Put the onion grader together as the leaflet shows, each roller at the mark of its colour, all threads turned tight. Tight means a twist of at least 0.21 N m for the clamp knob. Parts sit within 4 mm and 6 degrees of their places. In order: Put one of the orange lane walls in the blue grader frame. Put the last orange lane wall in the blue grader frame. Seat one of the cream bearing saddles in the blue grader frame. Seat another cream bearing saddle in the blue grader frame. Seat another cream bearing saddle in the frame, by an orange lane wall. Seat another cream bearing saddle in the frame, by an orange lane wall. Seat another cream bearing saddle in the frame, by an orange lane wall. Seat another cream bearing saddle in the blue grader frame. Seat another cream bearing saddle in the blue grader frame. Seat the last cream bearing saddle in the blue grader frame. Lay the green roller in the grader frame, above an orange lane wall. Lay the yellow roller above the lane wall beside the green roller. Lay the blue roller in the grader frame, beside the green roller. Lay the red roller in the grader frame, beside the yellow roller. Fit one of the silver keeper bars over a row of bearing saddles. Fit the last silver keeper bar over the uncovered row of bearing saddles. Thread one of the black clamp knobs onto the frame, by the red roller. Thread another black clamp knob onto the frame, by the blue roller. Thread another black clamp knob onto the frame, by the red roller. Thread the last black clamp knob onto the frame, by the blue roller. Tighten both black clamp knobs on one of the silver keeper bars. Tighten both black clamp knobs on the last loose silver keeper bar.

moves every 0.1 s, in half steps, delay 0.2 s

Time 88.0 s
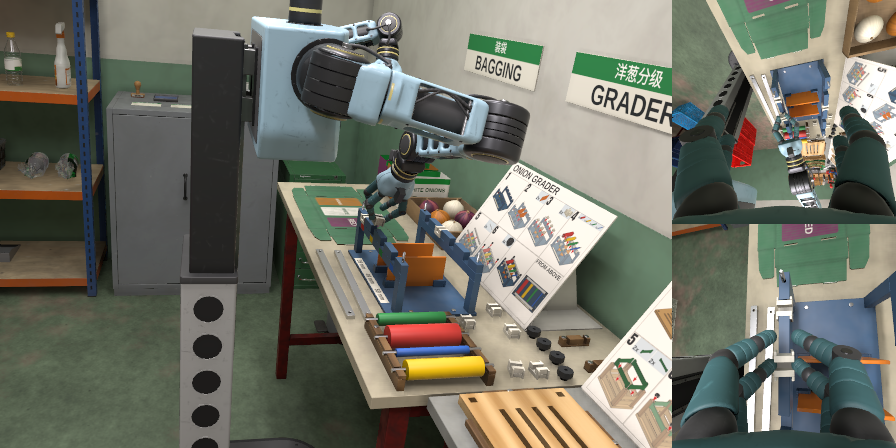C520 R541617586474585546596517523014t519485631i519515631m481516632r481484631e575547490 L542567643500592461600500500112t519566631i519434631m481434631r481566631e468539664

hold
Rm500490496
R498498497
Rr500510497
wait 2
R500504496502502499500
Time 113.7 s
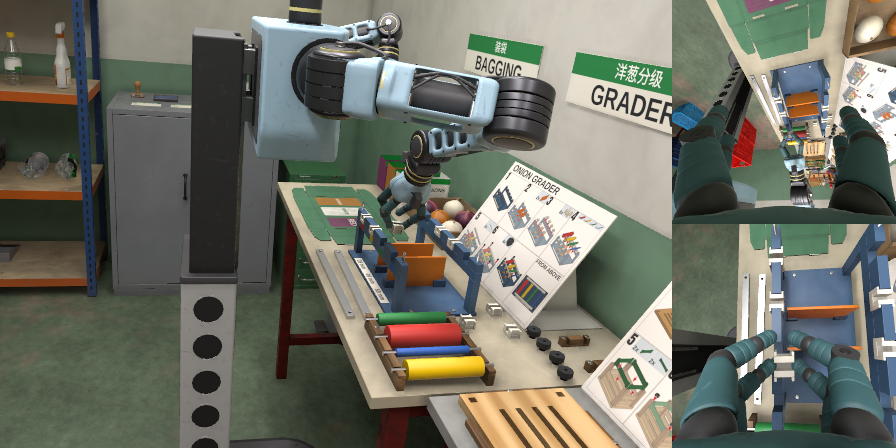C520 R547614565483586548597507522003t519488629i519508628m481516630r481484630e576536470 L541567644500592461600500500112t519566631i519434631m481434631r481566631e468539664

R495514503t500502499i500496499m500487495r500513495
Ri500499500m500488495r500512495
Rt500494502i500508503m500497499r500503499
Ri500509504m500499500r500501500
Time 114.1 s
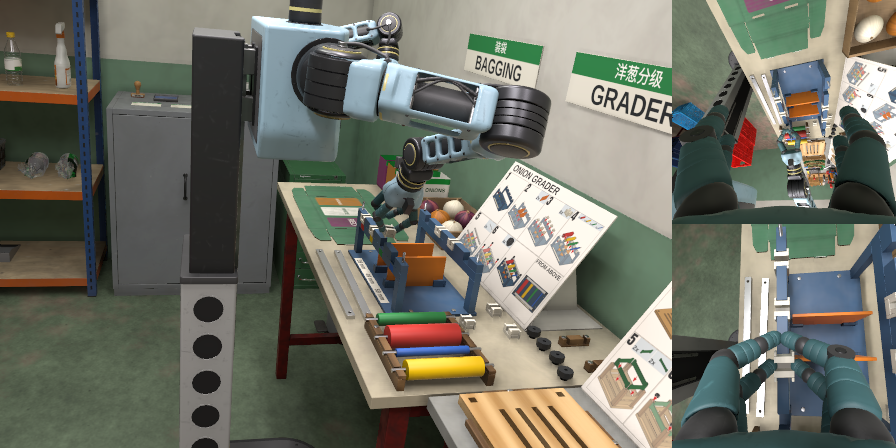C520 R546616566482585549597508522000t519490628i519504626m481515630r481484630e576539472 L542567643500592461600500500112t519566631i519434631m481434631r481566631e468539664

Rt500496502i500506503m500496499r500504499
Rt500503499i500497498m500490496r500510496
Rt500508497i500488494m500483493r500517493
hold
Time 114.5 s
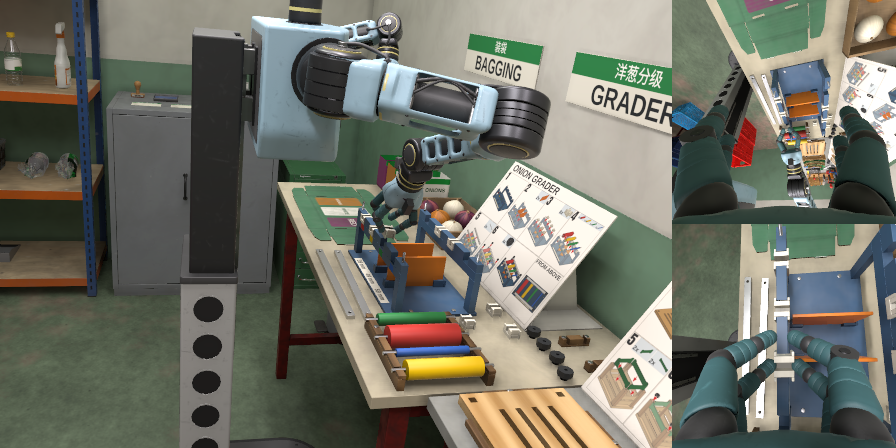C520 R546617566482585549597508522008t519486630i519511629m481516630r481484630e576539472 L541567643500592461600500500112t519566631i519434631m481434631r481566631e468539664

Ri500493497
Rt500499500i500501501m500489496r500511496
R498500497t500493503i500510504m500499500r500501500
R497500495
Rt500496501i500506502m500496498r500504498
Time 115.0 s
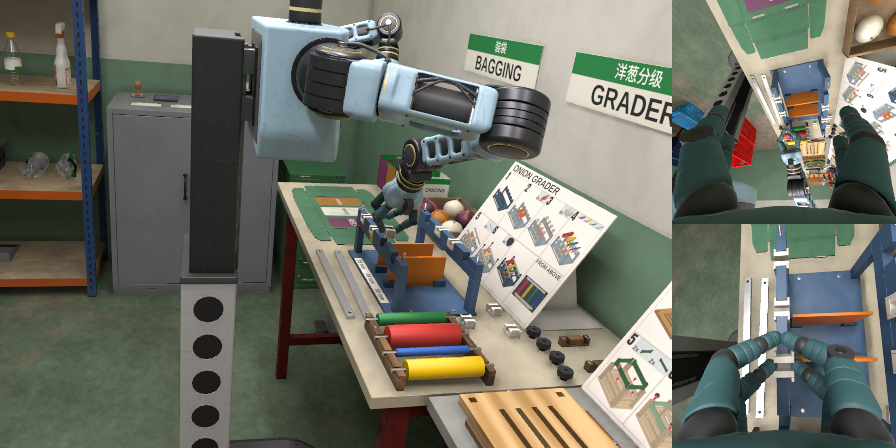C520 R546617566482585549597508522004t519487629i519508628m481516630r481484630e576539472 L542567643500592461600500500112t519566631i519434631m481434631r481566631e468539664

Rt500503498i500496498m500490496r500510496
Rt500508497i500489496m500485494r500516494
Rt500508497i500488495m500484493r500517493
hold
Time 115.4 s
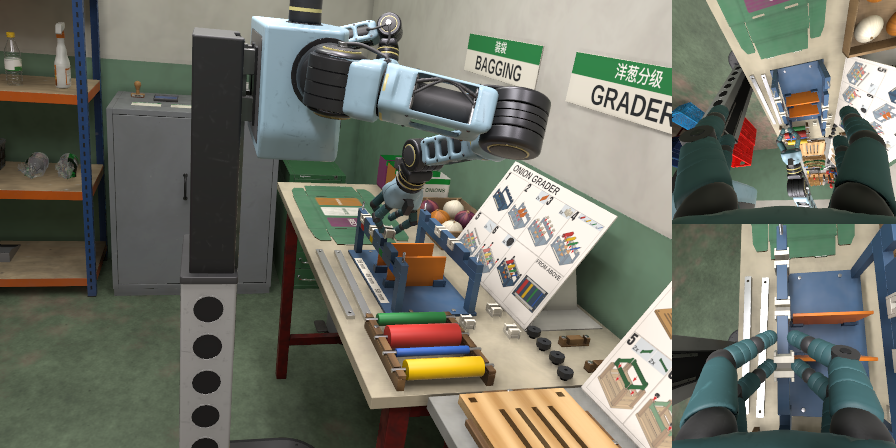C520 R546617566482585549597508522003t519488628i519508627m481516630r481484630e576539471 L542567643500592461600500500112t519566631i519434631m481434631r481566631e468539664

Rt500501499i500497498m500486494r500514494
R501504497498498508500t500495501i500506502m500495498r500505498
R502510499497496514500t500493503i500510504m500499500r500501500
R502510499
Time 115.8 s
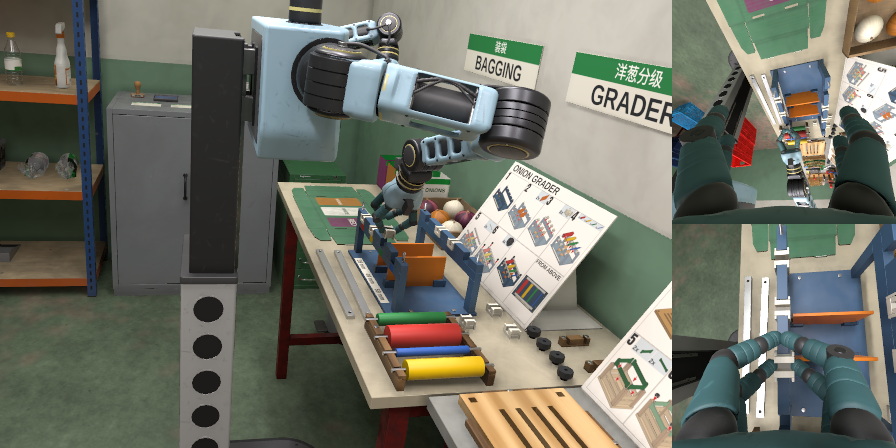C520 R545617566481585549597509522000t519490628i519504626m481516630r481484630e576539471 L541567643500592461600500500112t519566631i519434631m481434631r481566631e468539664

R499508498500498507500t500501500i500500501m500492497r500508497
R498504497t500508497i500490495m500485494r500515494
R497504495497500499500t500509496i500487494m500483493r500517493
R496502498489500498500
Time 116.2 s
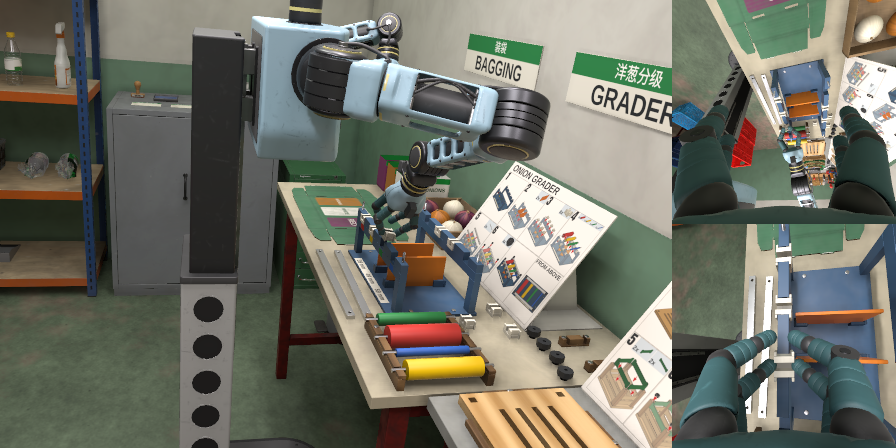C520 R546618566476585548596514524004t519488629i519509628m481516630r481484630e576540472 L542567643500592461600500500112t519566631i519434631m481434631r481566631e468539664

R496502500482498495500t500501499i500497498m500486494r500515494
R495502503486498493500t500495502i500506502m500495498r500506498
R494504502490498488500t500493503i500510504m500499500r500501500e504482533
R492506498497500481500
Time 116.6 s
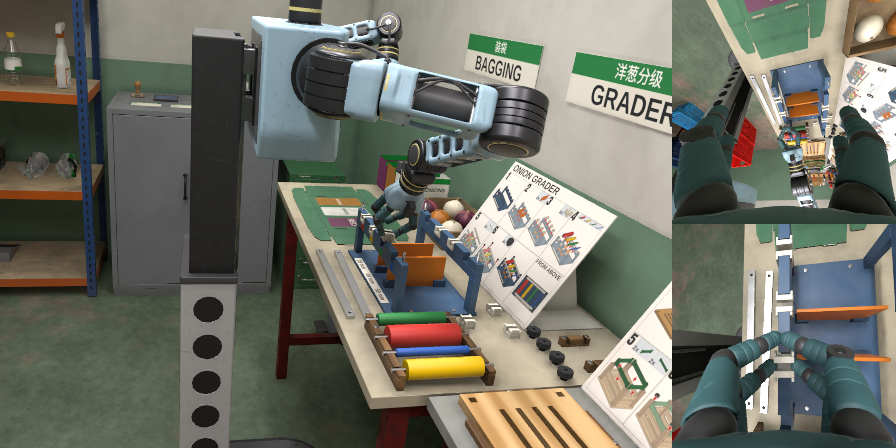C520 R545619566477588541596514523000t519490628i519505626m481516630r481484630e576539476 L541567643500592461600500500112t519566631i519434631m481434631r481566631e468539664

R490506495503500475500t500501500i500500501m500492497r500508497
R491504496506500480500t500507497i500490496m500485494r500515494
R493500497504500488500t500509496i500487494m500483493r500517493
Rt500506497
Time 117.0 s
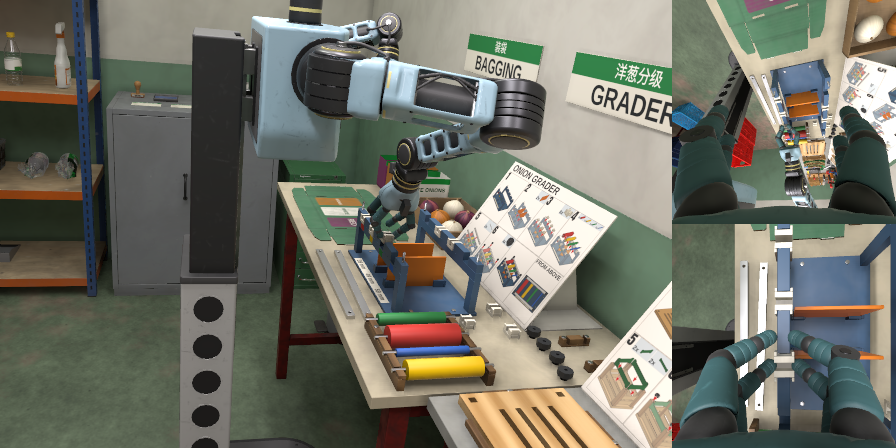C520 R544620566488590541597503523005t519488629i519509628m481516630r481484630e577537479 L541567643500592461600500500112t519566631i519434631m481434631r481566631e468539664

Rt500502499i500497498m500486494r500514494
Rt500495502i500506502m500495498r500506498
Rt500493503i500510504m500499500r500501500
hold
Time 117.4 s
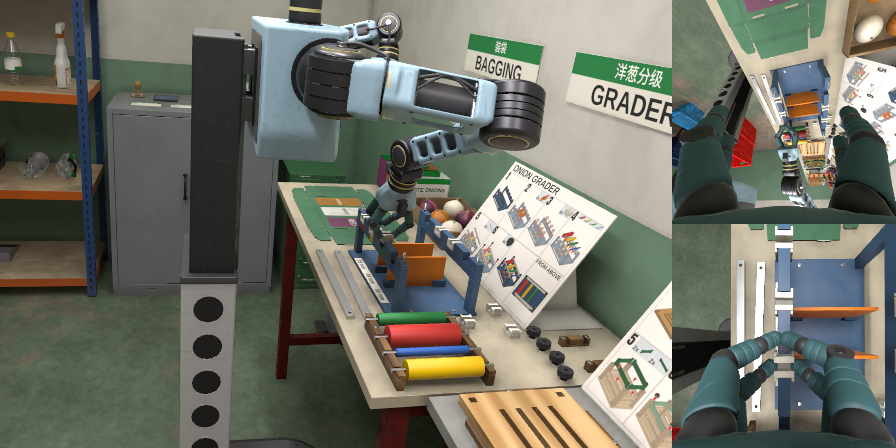C520 R544620566490590541597501523000t519490628i519505626m481516630r481484630e577537479 L542567643500592461600500500112t519566631i519434631m481434631r481566631e468539664

Rt500501500i500500501m500492497r500508497
R499504498t500507497i500490496m500485494r500515494
R499512498501500497500t500509497i500487494m500483493r500517493
R499520498502500496500t500505497r500516493
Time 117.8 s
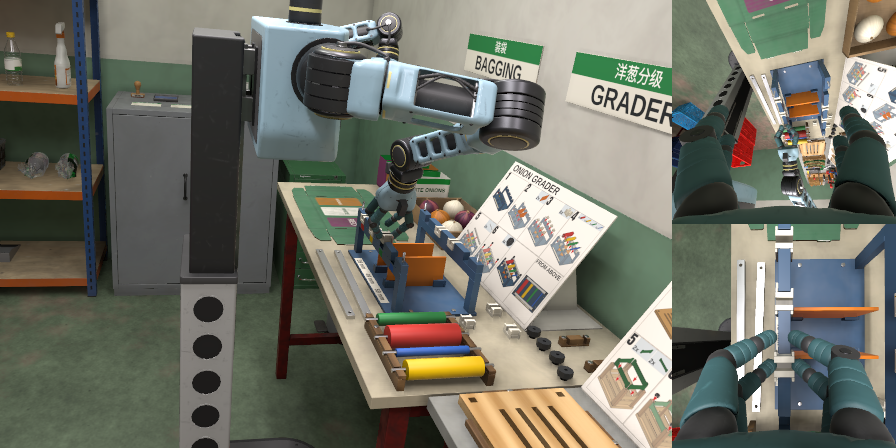C520 R544620566490590541597501523004t519488629i519509628m481516630r481484630e577538479 L541567643500592461600500500112t519566631i519434631m481434631r481566631e468539664

R498522497t500501499i500497498m500486494r500514494
R496518498502500496500t500495502i500506502m500495498r500505498
Rt500493503i500510504m500499500r500501500
R499504498
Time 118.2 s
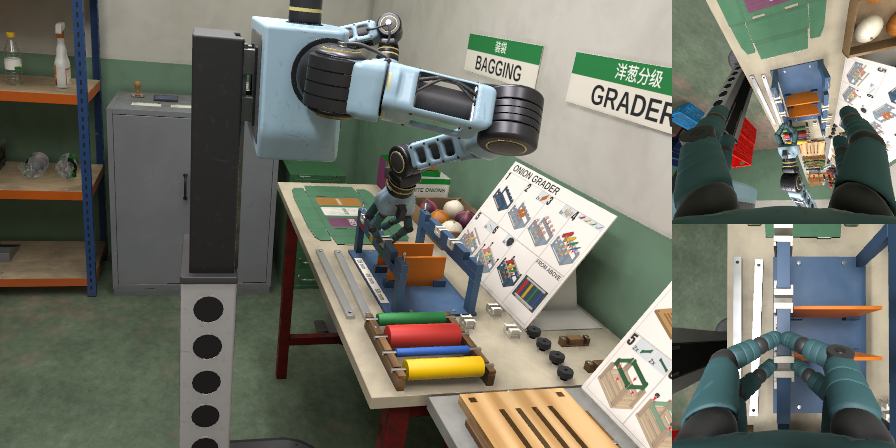C520 R544624566491590542597499523000t519490628i519505626m481516630r481484630e576540479 L542567643500592461600500500112t519566631i519434631m481434631r481566631e468539664

Rt500501500i500500501m500492498r500508497
R499500498t500507497i500490495m500485494r500515493
Rt500509496i500487494m500483493r500517492
Ri500491495m500484493r500516493
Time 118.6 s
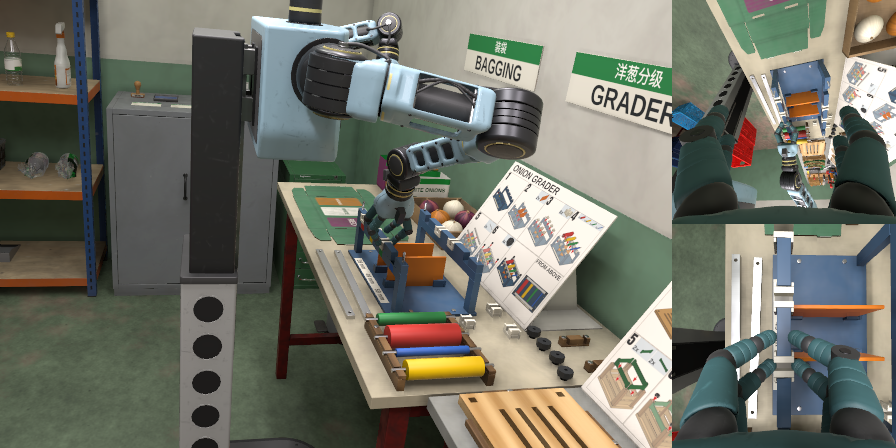C520 R544624566492590542597498523005t519488629i519509628m481516630r481484630e576541480 L542567643500592461600500500112t519566631i519434631m481434631r481566631e468539664

Rt500502499i500497498m500486494r500514494
Rt500499501i500501501m500490496r500510496
Rt500496502i500505502m500494498r500506498
Rt500490503i500513504m500502500r500498500
Rt500488503i500517504m500507501r500493501
Rt500490502i500515503m500507501r500493501
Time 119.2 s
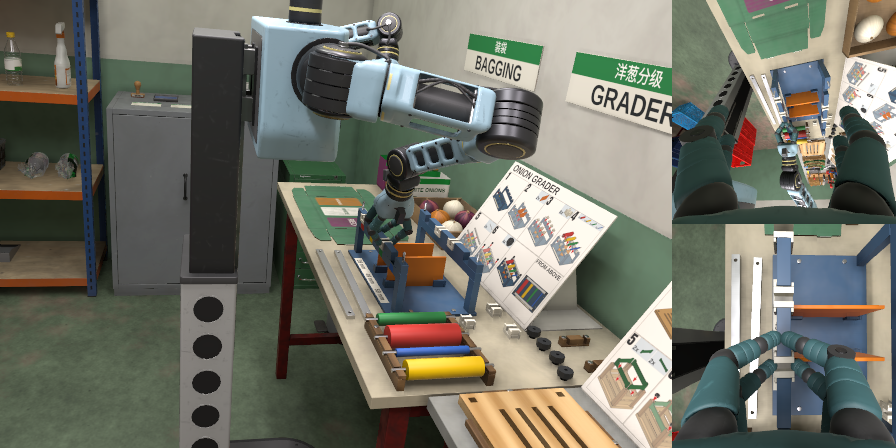C520 R544624566492590542597498523001t519489629i519506627m481516630r481484630e576541480 L542567643500592461600500500112t519566631i519434631m481434631r481566631e468539664

Ri500509502m500507501r500493501
Rm500503500r500497500
Rm500501500r500499500
hold
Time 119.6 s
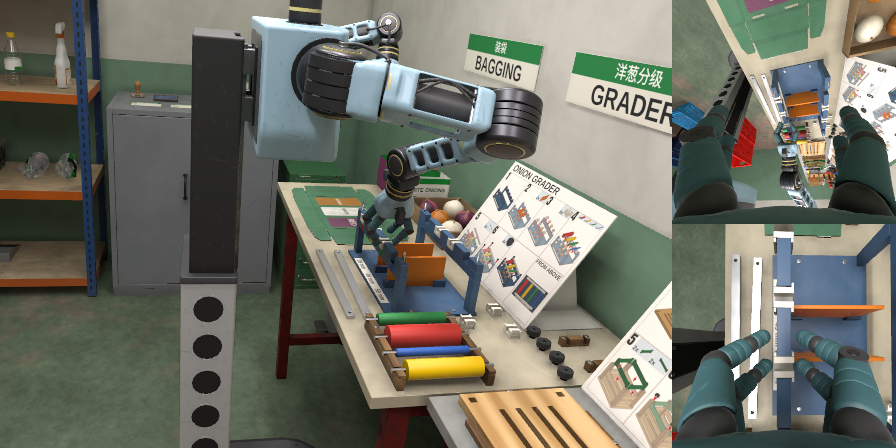C520 R544624566492590542597498523028t519478631i519522631m481523631r481477631e576541480 L541567643500592461600500500112t519566631i519434631m481434631r481566631e468539664

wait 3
R499496498
R499484498
R500468496e502476496
R509450487e504456483
R521436477501502497500
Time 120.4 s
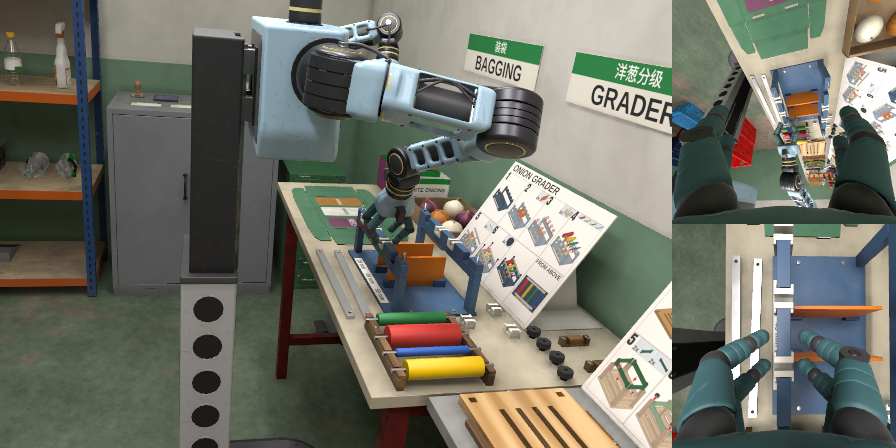C520 R544622566492590543597498523029t519477631i519523631m481523631r481477631e576540479 L542567643500592461600500500112t519566631i519434631m481434631r481566631e468539664

R546428454501502494500
R573428432502504492500
R597438414501504490500
R610452404501506490500e462446382
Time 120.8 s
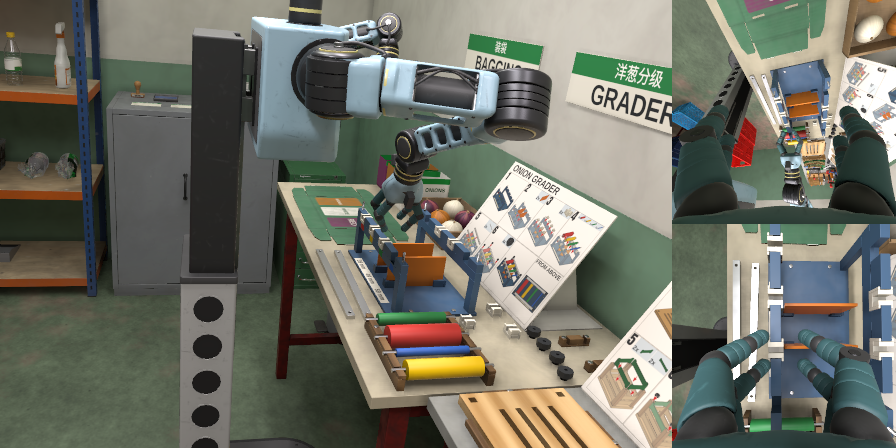C520 R551611560495590543597495522029t519477631i519523631m481523631r481477631e576530470 L541567644500592461600500500112t519566631i519434631m481434631r481566631e468539664

R620472402500506488500
R625492402501506487500
R628516407500506488500
R628538411501506490500e465534434
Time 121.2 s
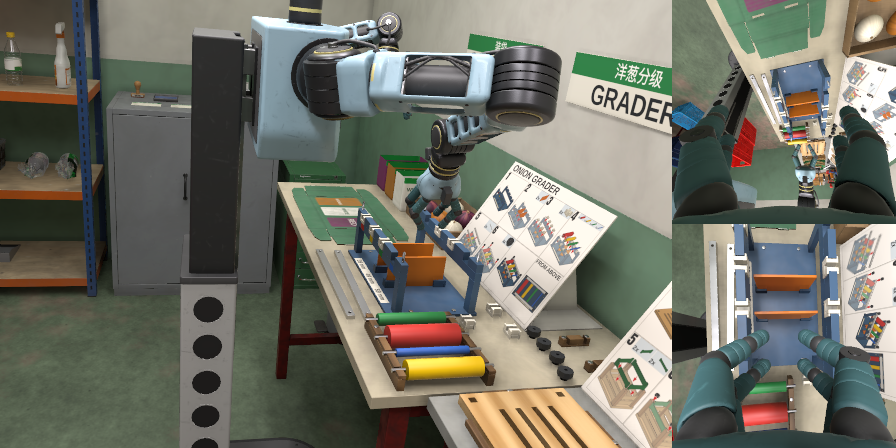C520 R570605544502590544598489519029t519477631i519523631m481523631r481477631e569524451 L541567643500592461600500500112t519566631i519434631m481434631r481566631e468539664

R622564420501506490500
R614586430501504490500
R602602444
R592614458500502493500
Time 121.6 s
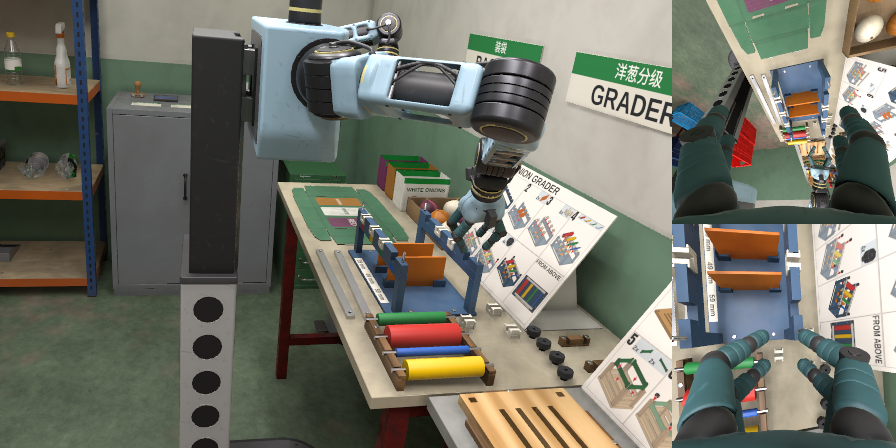C520 R591614531507589545597484516029t519477631i519523631m481523631r481477631e564530442 L542567643500592461600500500112t519566631i519434631m481434631r481566631e468539664

R577622472
R562622482500502496500
R544606491e516564547
R530584495e512550542
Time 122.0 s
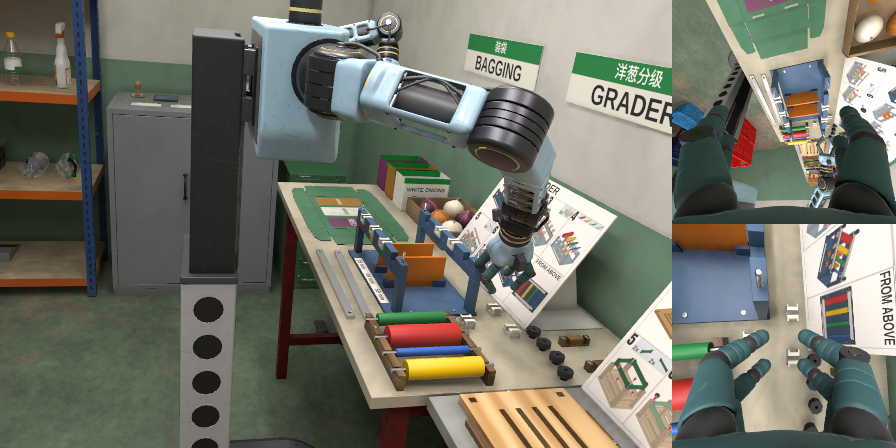C520 R605633526509589545597482516029t519477631i519523631m481523631r481477631e567540447 L542567643500592461600500500112t519566631i519434631m481434631r481566631e468539664

R516552499
hold
R502510499
hold
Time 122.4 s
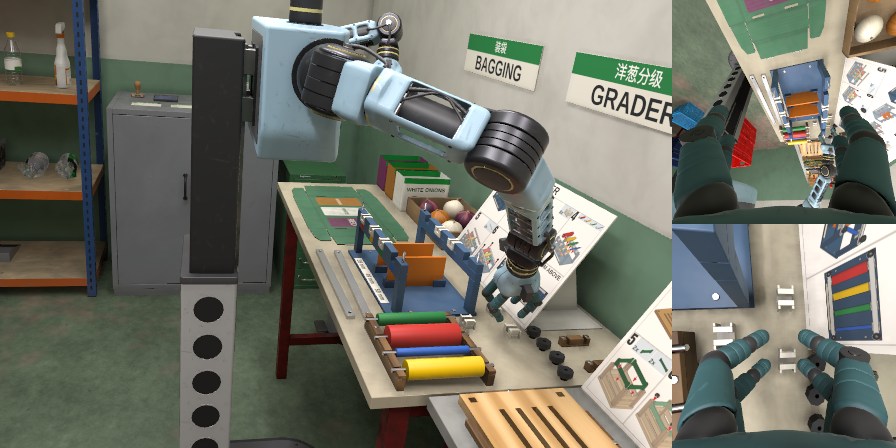C520 R609644526510589545597481515029t519477631i519523631m481523631r481477631e569547452 L542567643500592461600500500112t519566631i519434631m481434631r481566631e468540664

hold
hold
R502512499499502498500i500499500
R507526500t500504499i500494499m500494499r500505499
R509536499t500502500i500499500m500498500r500502500
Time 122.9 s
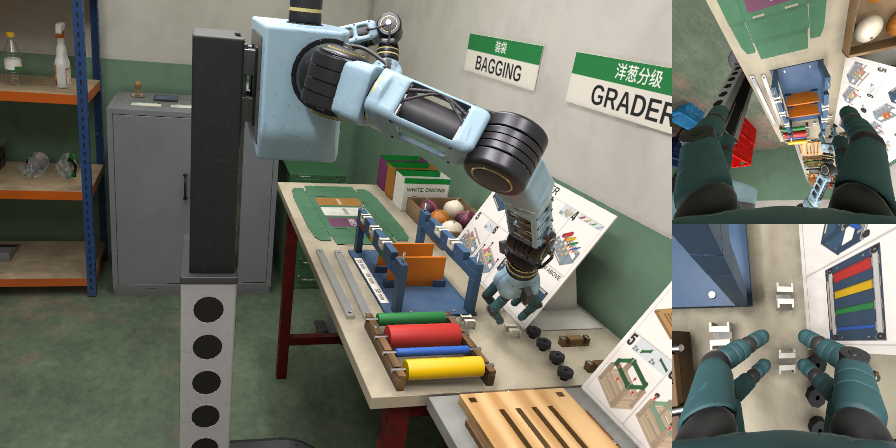C520 R609644526511589544597481515029t519477631i519523631m481523631r481477631e569547453 L542567643500592461600500500112t519566631i519434631m481434631r481566631e468539664

R507536500t500505499i500493498m500493499r500507499
R504524500t500499501i500501501m500501501r500500501
hold
Ri500503501
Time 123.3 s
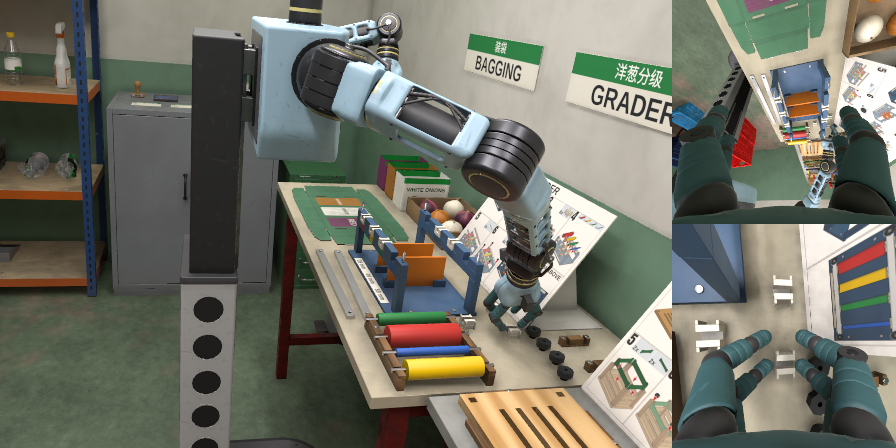C520 R611650526511589544597481515021t519481630i519518630m481519630r481481630e569551456 L542567643500592461600500500112t519566631i519434631m481434631r481566631e468539664

Rm500501500
hold
Rr500497501
Rt500503499i500497499m500497499r500501500
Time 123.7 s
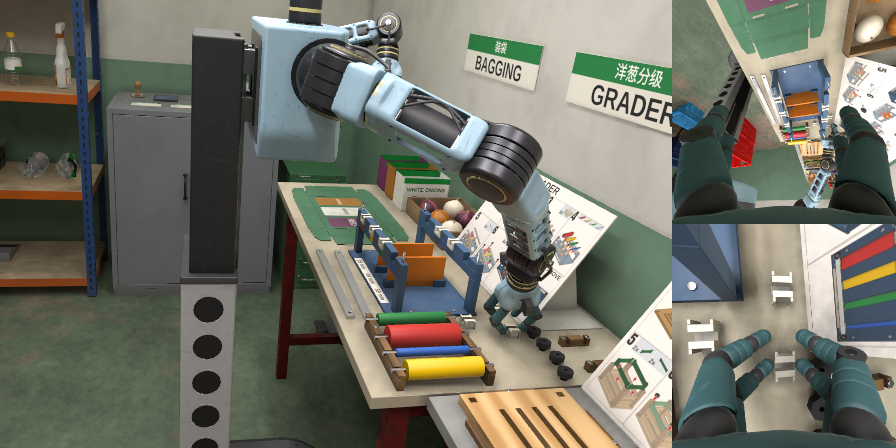C520 R611651526511589544597480514026t519479632i519521631m481521631r481481631e569552456 L541567643500592461600500500112t519566631i519434631m481434631r481566631e468539664

Rt500507498i500490497m500491497r500508498
Rt500511496i500484494m500484495r500515495
Rt500512496i500482493m500481493r500519493
Rr500517493
Ri500493497
Rt500499500i500500501m500488495r500513495
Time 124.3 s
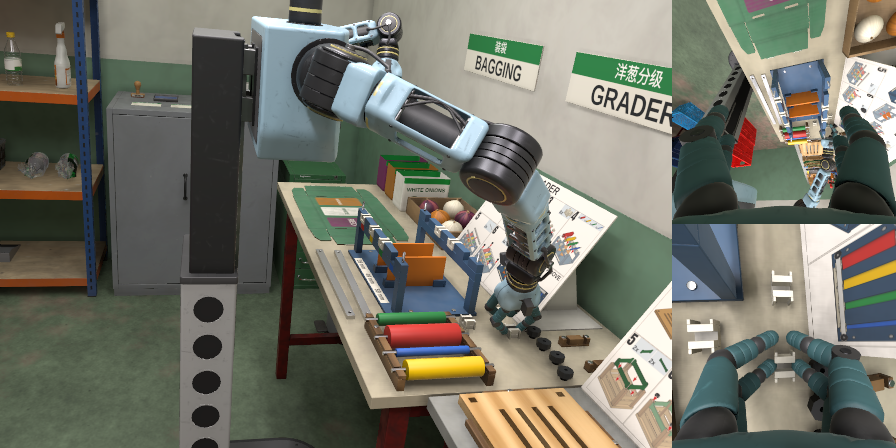C520 R611651526511589544597481514000t519491628i519505626m481516630r481484630e569552456 L541567643500592461600500500112t519566631i519434631m481434631r481566631e468539664

Rt500493502i500510504m500498499r500502499
Rt500492503i500511504m500499500r500501500
Rt500496502i500507503m500496499r500504499
Rt500504499i500495498m500489496r500512496
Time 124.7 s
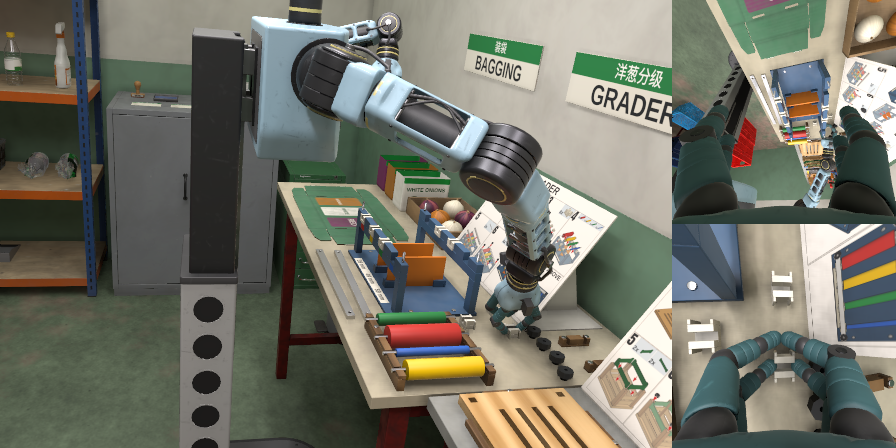C520 R611651526511589544597480514004t519487629i519508628m481517630r481483630e569552456 L541567643500592461600500500112t519566631i519434631m481434631r481566631e468539664

Rt500509496i500487494m500483493r500517493
R497486499
R496458498t500504498i500493496
R494420499t500499501i500501501m500488496r500512496
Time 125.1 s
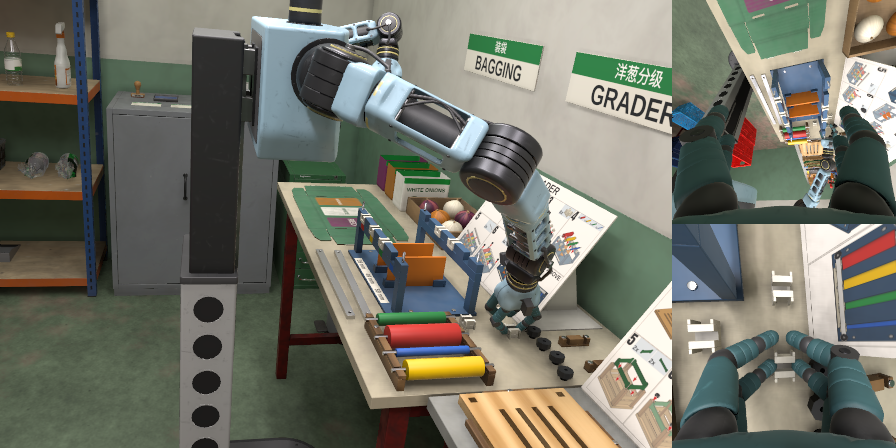C520 R611651526511589544597481514000t519491628i519505626m481516630r481484630e569551456 L541567643500592461600500500112t519566631i519434631m481434631r481566631e468539664

R493382500t500493503i500510504m500499500r500502499e499426461
R485360514501500502500t500493503i500511504r500501500e496422464
R474354533503498505500t500496502i500506503m500496499r500504499e497426476
R461362558505496511500t500504498i500495498m500488496r500512496e500436493 Le503496501
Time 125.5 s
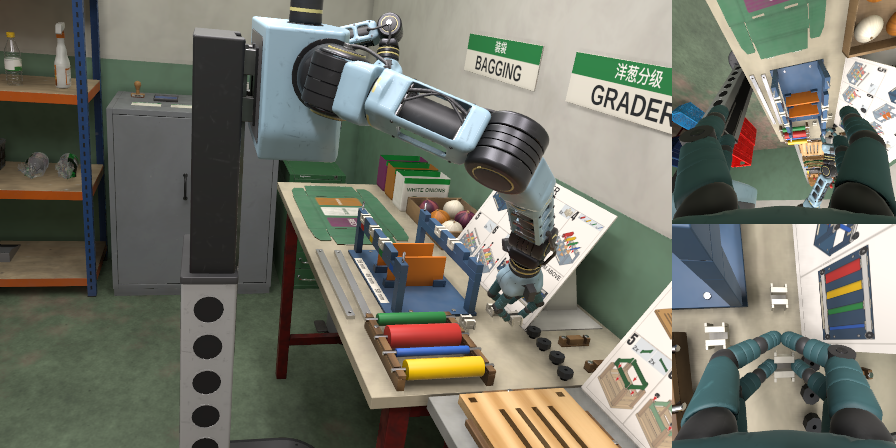C520 R610637526512589544597480514004t519487629i519508627m481516630r481483630e569541450 L542567643500592461600500500112t519566631i519434631m481434631r481566631e468540664

R448378578506494517500t500509496i500488495m500483493r500517493e510452512
R439404594506492520500e517466534
R432430605507490522500t500504498e523482547
R432464602508490521500t500499501i500501500m500489496r500512495e527502557
